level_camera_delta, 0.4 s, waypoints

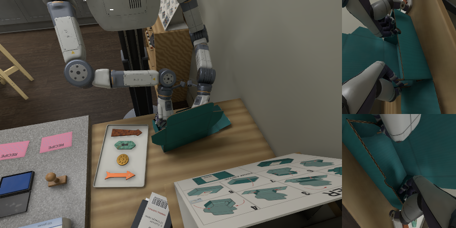R -40 710 463, -46 89 -6, 46 18 -87, 32, tips 15 14 124, 13 78 125, 6 43 74, -10 40 66, -21 40 59. L 159 714 463, 39 82 -42, 70 4 72, 0, tips 7 -41 123, 17 -51 125, 6 -45 63, -10 -42 56, -22 -42 51. Base. Camera 747, 1 81 59, 100 -2 0

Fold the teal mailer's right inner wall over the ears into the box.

R490499495510465495501t500500500i500501500m500500500r500500500l500500500 L492508497501500500500t510482494i504522490m500500501r500500500l501500500 B500500500
